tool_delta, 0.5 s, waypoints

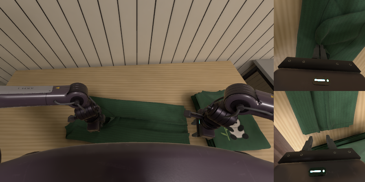R 279 572 136, 0 100 0, 20 0 98, 47. L -201 633 176, 0 100 0, -9 0 100, 2. Base. Head 0 58. Camera 685, 0 85 53, 100 0 0

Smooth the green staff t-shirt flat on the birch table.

R500500500 L507500494500499505498 E499500
